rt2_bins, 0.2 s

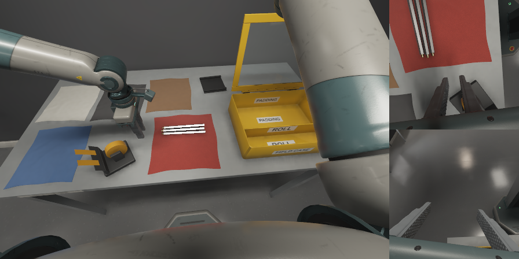R 305 -575 1388, -66 -18 -73, 13 93 -35, 106. L 483 169 971, 0 0 -100, -100 2 0, 25. Base. Head -6 54. Camera 128 -7 1460, 58 -6 -82, -10 -100 0

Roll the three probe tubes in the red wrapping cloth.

0 120 146 141 118 151 115 50 128 128 128 128 128 128 204 128 128 128 128 128
